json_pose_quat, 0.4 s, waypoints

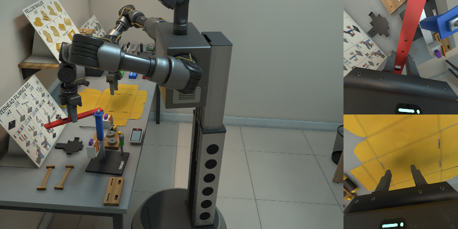R 340 -420 98, 0 0 -100, -36 -93 0, 53. L 518 119 244, 1 -1 -100, -50 87 -1, 28. Base. Camera 338 1418 1002, -16 -85 -50, -99 16 4
{"right": {"position": [0.340, -0.420, 0.098], "rotation": [0.002, -0.983, 0.182, -0.001], "gripper": 0.053}, "left": {"position": [0.518, 0.119, 0.244], "rotation": [0.003, -0.256, 0.967, -0.004], "gripper": 0.028}, "base": [0.000, 0.000, 0.000]}

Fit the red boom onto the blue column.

{"left": {"position": [0.428, 0.102, 0.307], "rotation": [-0.001, 0.006, 1.000, -0.004], "gripper": 0.000}, "base": [0.001, 0.000, 0.000]}
